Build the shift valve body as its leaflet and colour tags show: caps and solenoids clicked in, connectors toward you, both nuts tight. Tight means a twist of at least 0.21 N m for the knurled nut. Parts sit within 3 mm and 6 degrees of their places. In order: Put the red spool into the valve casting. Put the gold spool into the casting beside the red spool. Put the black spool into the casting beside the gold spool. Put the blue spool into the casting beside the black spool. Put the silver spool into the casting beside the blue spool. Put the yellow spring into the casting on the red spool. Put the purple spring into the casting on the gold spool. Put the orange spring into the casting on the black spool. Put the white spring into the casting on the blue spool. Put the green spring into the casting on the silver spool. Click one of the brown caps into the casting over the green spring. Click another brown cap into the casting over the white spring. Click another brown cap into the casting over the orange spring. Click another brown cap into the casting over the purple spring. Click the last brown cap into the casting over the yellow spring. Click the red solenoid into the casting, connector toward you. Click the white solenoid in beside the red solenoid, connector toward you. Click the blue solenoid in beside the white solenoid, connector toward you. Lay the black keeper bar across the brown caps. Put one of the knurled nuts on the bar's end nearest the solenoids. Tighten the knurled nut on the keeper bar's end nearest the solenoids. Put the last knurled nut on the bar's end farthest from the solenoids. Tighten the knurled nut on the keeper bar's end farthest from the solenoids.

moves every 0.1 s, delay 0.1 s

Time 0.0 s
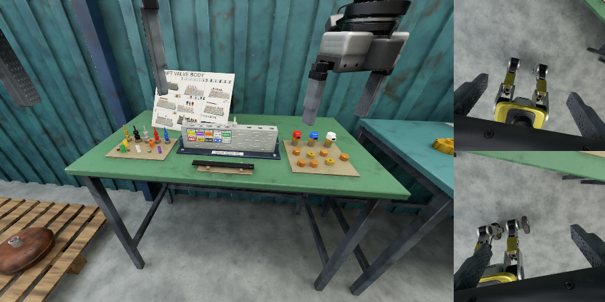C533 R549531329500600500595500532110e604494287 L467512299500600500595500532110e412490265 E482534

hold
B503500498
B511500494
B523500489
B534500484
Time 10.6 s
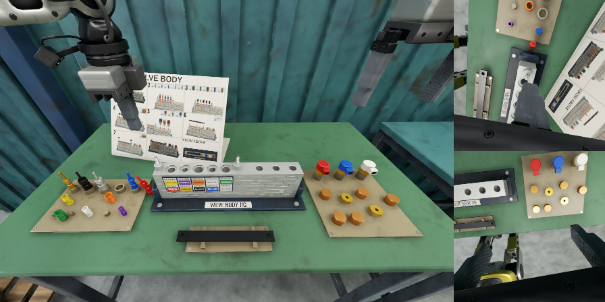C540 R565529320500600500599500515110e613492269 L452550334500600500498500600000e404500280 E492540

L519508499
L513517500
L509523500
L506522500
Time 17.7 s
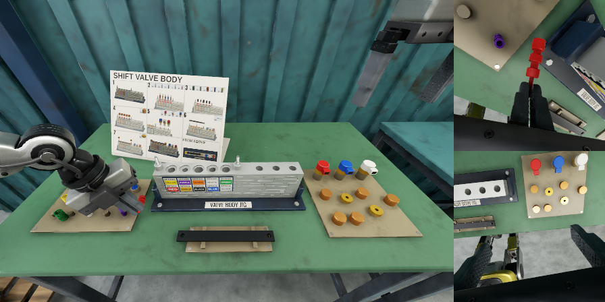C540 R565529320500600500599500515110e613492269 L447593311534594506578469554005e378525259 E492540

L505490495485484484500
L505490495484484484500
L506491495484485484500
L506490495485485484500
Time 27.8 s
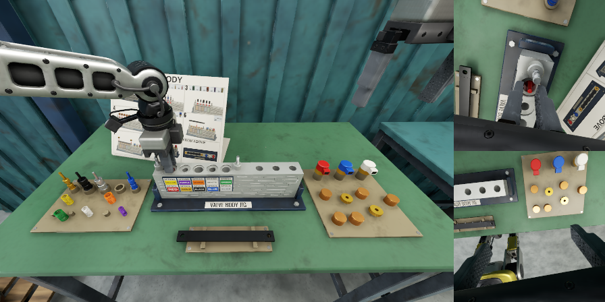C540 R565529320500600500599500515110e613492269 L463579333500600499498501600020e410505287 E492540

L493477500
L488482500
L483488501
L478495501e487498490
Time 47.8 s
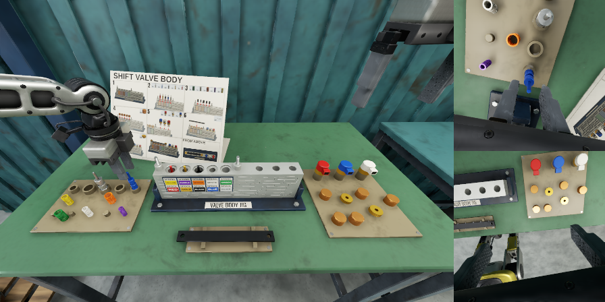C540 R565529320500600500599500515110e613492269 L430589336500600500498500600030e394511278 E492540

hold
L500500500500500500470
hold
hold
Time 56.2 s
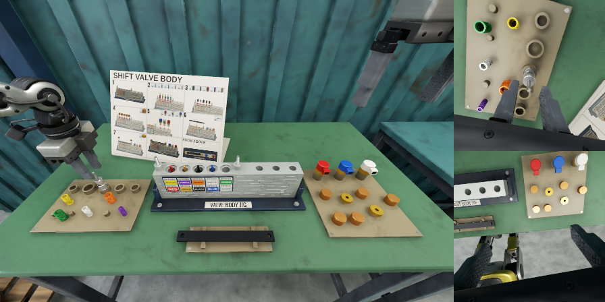C540 R565529320500600500599500515110e613492269 L407589335500600500498500600030e386515269 E492540

hold
L500500500500500500470
hold
hold
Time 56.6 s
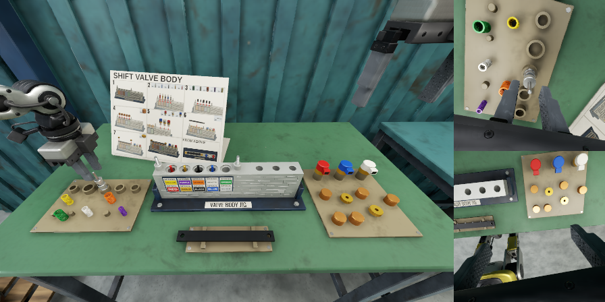C540 R565529320500600500599500515110e613492269 L407589335500600500498500600005e386515269 E492540

hold
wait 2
L500493500
L500485500
L503477501
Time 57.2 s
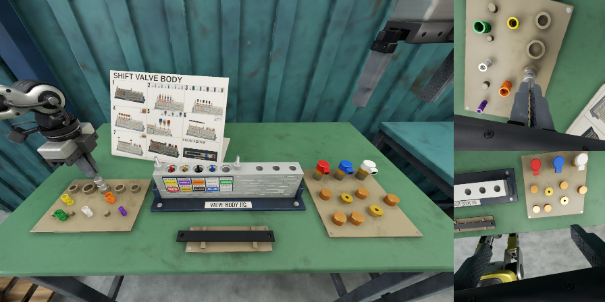C540 R565529320500600500599500515110e613492269 L407588335500600500498500600005e386514269 E492540

L507473500
L515473500
L523475500e508485503
L533474500e512483507
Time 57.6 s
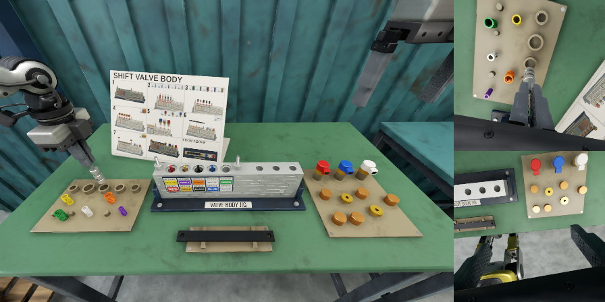C540 R565529320500600500599500515110e613492269 L412576335500600500498500600005e388509269 E492540

L540472499e515483509
L544470499e518483511
L544469499e520482511
L544469499e522482512
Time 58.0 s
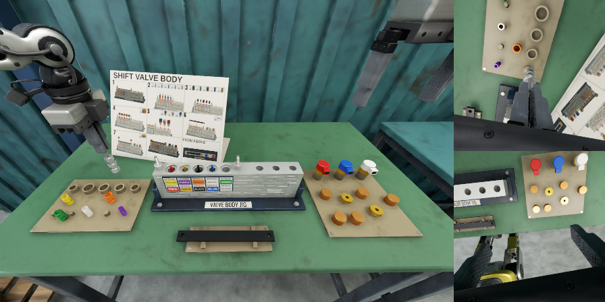C540 R565529320500600500599500514110e613492269 L429564335500600500498500600005e395501273 E492540

L544471499e524483512
L541474500
L538480500
L537488499
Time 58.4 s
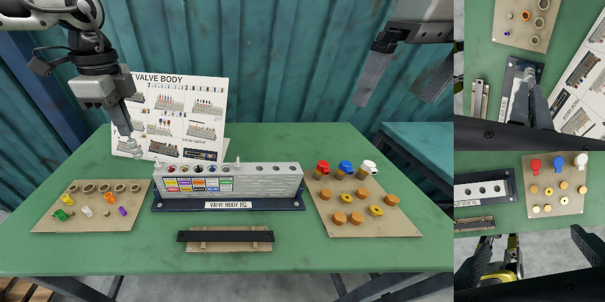C540 R565529320500600500599500515110e613492269 L447552335499600500498500600005e405495278 E492540

L540495499
L546502500
L551507500e534497515
L553510499e537498515
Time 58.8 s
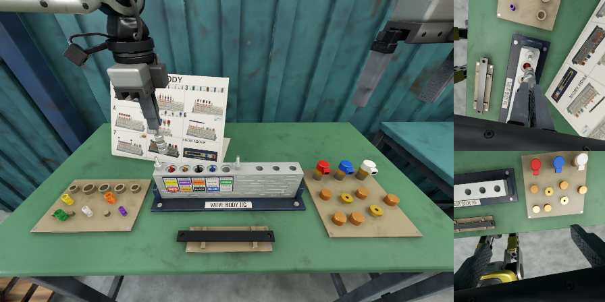C540 R565529320500600500599500515110e613492269 L463550335500600500498500600005e414493283 E492540

L553510499e538501514
L550509499e537503513
L545509499e534505510
L535508499e528505507
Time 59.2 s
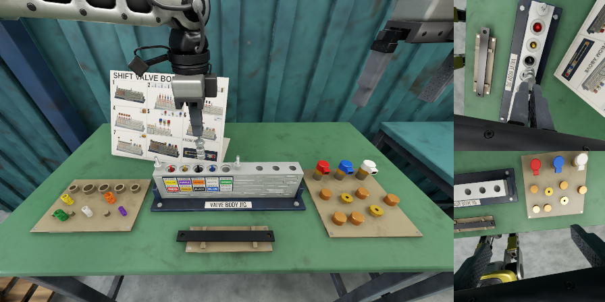C540 R565529320500600500599500515110e613492269 L486555335499600499498501600005e430494289 E492540

L526509500
L516510500
L508512500
L502509500
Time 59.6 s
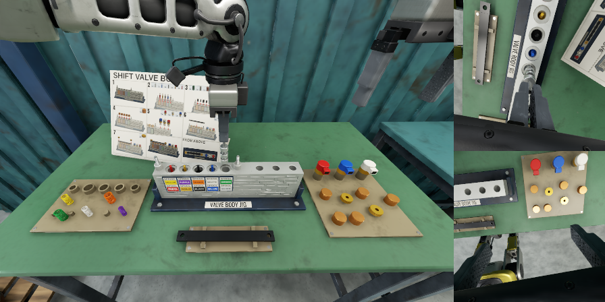C540 R565528320500600500599500515110e612492269 L498558334500600500498500600005e440496292 E492540

hold
hold
L500499500
L500500500
L500504500
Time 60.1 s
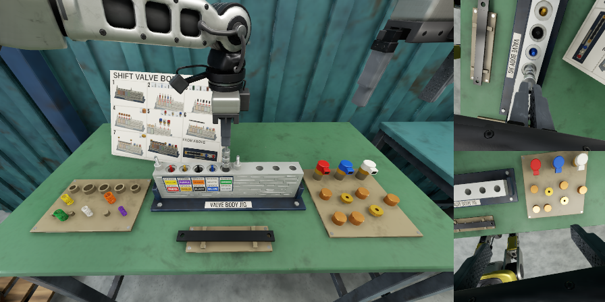C540 R565528320500600500599500515110e613492269 L499561334500600500498500600005e440497293 E492540

L499509499
L499509499
L500508500
L500509500
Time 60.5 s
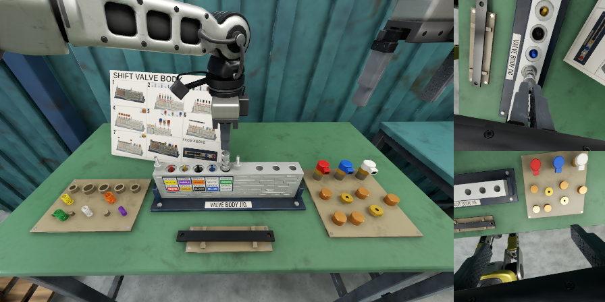C540 R565528320500600500599500515110e613492269 L498564334500600500498500600005e440498293 E492540

L500512500
L500518500
L500523500
L500525500
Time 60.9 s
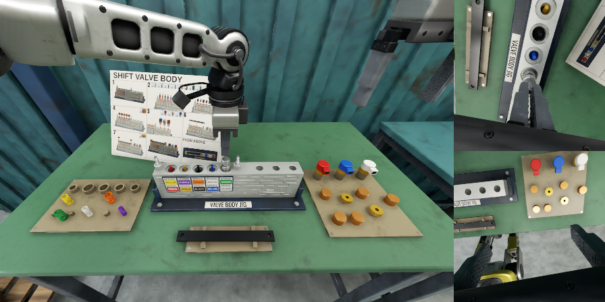C540 R565528320500600500599500515110e613492269 L498569334500600500498500600005e440501294 E492540

L500523500
L500518500
L500512500
L500506500
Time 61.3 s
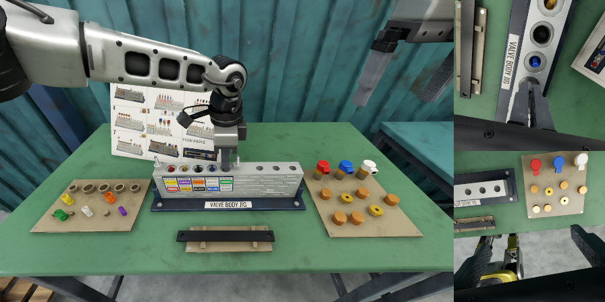C540 R565528320500600500599500515110e613492269 L498579334500600500498500600005e440505296 E492540

hold
hold
L500501500500500499514
L500501500500500499513
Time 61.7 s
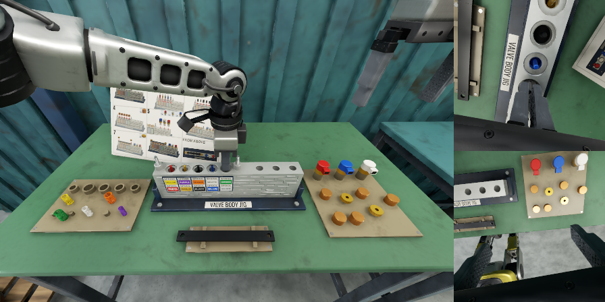C540 R565528320500600500599500515110e613492269 L498581334500600500498500600005e440506297 E492540

L500500500500500500500
hold
L500496500
L500489500
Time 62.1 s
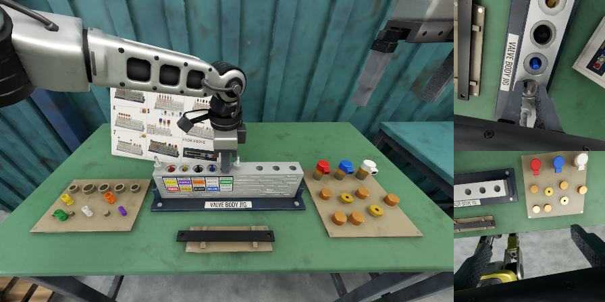C540 R565528320500600500599500515110e613492269 L498581334500600500498500600018e440506297 E492540

L496483500500500500516
L491481499e492487494
L483485498
L475491498
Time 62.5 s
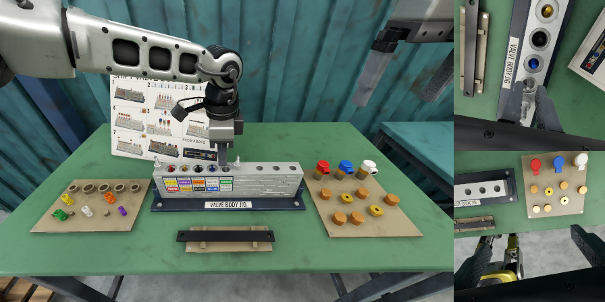C540 R565528320500600500599500515110e613492269 L496574334500600500498500600018e438502295 E492540

L466494498
L457495496
L450494495
L447493495e458494481
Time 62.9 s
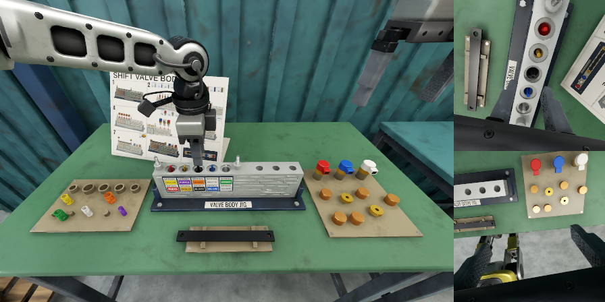C540 R565528320500600500599500515110e613492269 L480571332500600500498500600034e426499291 E492540

L446494496e460495479
L446496496
L447501495
L450506495
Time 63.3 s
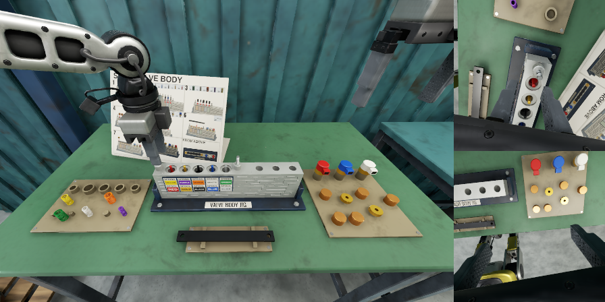C540 R565529320500600500599500515110e613492269 L456569330501600500498500600034e408498282 E492540

L451512496
L451518496e473511480
L450521496e475512480
L450521496e475516480
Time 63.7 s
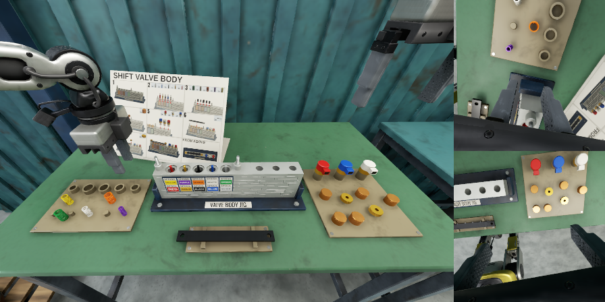C540 R565529320500600500599500514110e613492269 L432576328500600500498500600034e391504271 E492540

L450521496e474523479
L449521496
L449521496
L450521496
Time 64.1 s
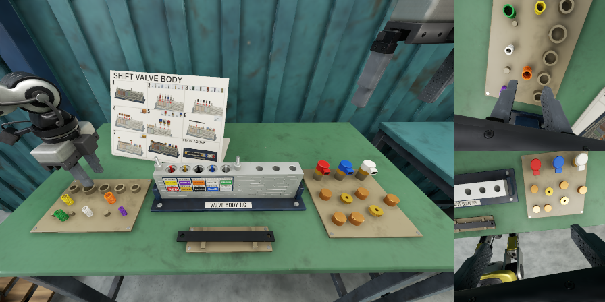C540 R565529320500600500599500515110e613492269 L413584326501600500498500600034e383511264 E492540

L453520496e486521482
L457518496
L465514497
L476509498
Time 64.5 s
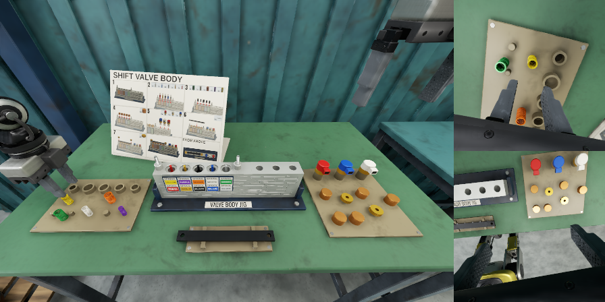C540 R565528320500600500599500514110e613492269 L393592324501600500498500600034e378519257 E492540

L486506499
hold
hold
hold
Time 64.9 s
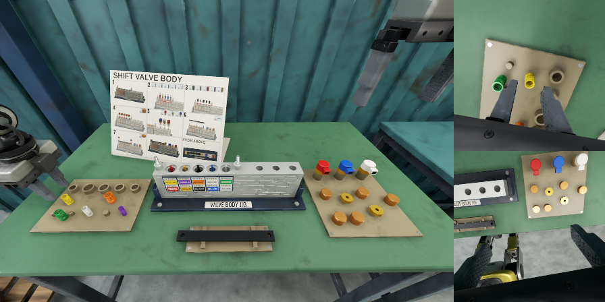C540 R565528320500600500599500515110e613492269 L388594324500600500498500600034e377521255 E492540

hold
L501505500
L501510500
L501513500
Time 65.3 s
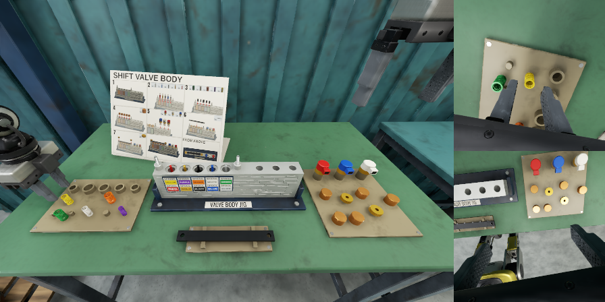C540 R565528320500600500599500515110e613492269 L388596324500600500498500600034e377521255 E492540

L500512501
L500511501
L500509500
L500505500
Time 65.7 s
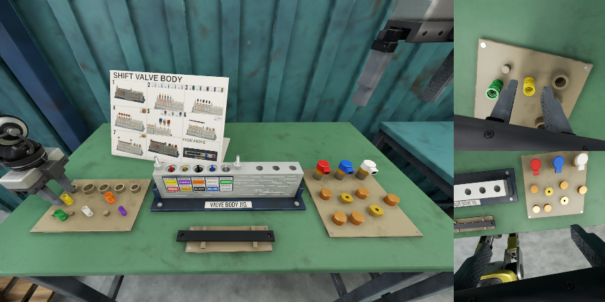C540 R565528320500600500599500515110e613492269 L389601324500600500498500600034e377523257 E492540

hold
hold
L500500500501500500466
hold
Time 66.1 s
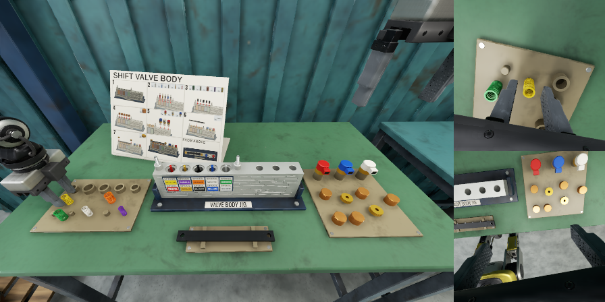C540 R565528320500600500599500515110e613492269 L389602324500600500498500600032e377523257 E492540

hold
hold
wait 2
L500493500
L501486500
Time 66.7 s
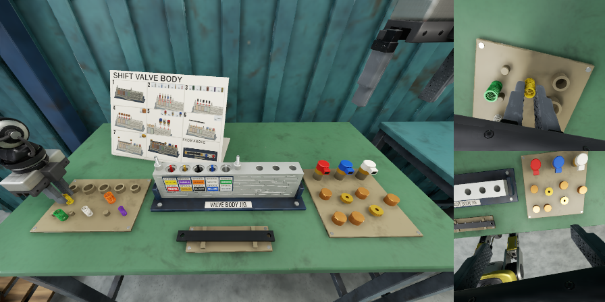C540 R565528320500600500599500515110e613492269 L389601324500600501498499600015e377523256 E492540

L504480500
L508478501
L516480502e503490504
L524483503e505488507
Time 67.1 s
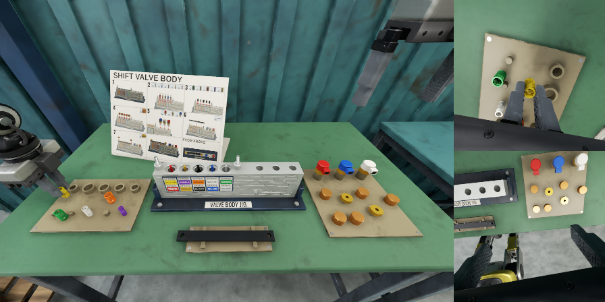C540 R565528320500600500599500515110e613492269 L391593325500600501498499600015e377521255 E492540

L533482504
L539480505499500500500
L544478506
L546478506
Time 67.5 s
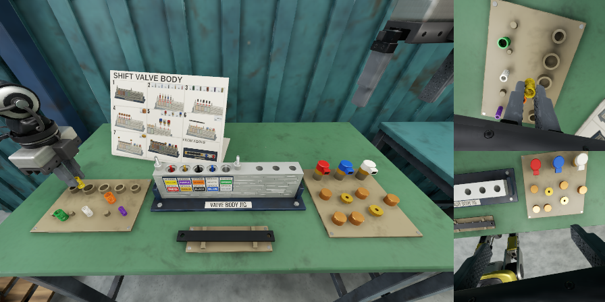C540 R565529320500600500599500515110e613492269 L406585326500600500498500600015e380516259 E492540

L547477505
L547477505e519483520
L547477506
L546477506
